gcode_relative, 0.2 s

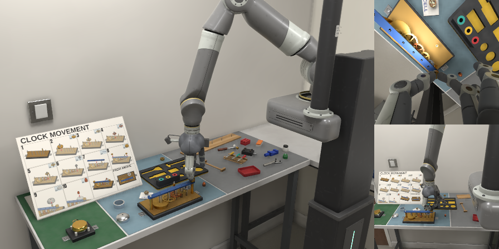R 300 386 963, 0 1 -100, 72 -69 -1, 2, tips 0 -14 172, 30 95 176, 0 11 175, -30 101 174. Camera -691 1082 1599, 78 -53 -34, -56 -83 0

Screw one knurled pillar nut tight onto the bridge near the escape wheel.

G91 G1 X0.0 Y0.0 Z0.0 A0.0 B-0.3 C-13.9 S0.0
M100 (ring) 0.0 -2.7 1.6
